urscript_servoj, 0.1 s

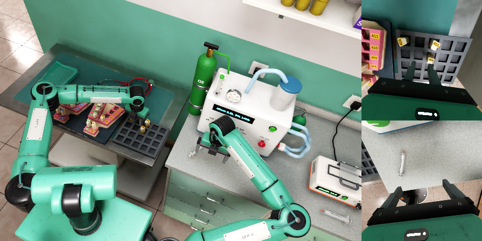R joints 105 55 -88 114 -77 100 -121, 512 -265 257, 0 0 -100, 0 -100 0, 110. L joints 93 32 -99 90 92 -82 54, 634 142 91, -1 0 -100, -7 -100 0, 33. Torso joints 529. Camera -79 -243 1248, 57 13 -81, 36 -93 11
servoj([1.8272, 0.9652, -1.5348, 1.9810, -1.3386, 1.7373, -2.1036]) # right
rq_move(0) # right
servoj([1.6173, 0.5529, -1.7345, 1.5735, 1.6137, -1.4344, 0.9451]) # left
rq_move(179) # left
set_torso([0.529])

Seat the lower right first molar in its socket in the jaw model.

servoj([1.5955, 0.5003, -1.7287, 1.5402, 1.5992, -1.4228, 0.9455]) # left
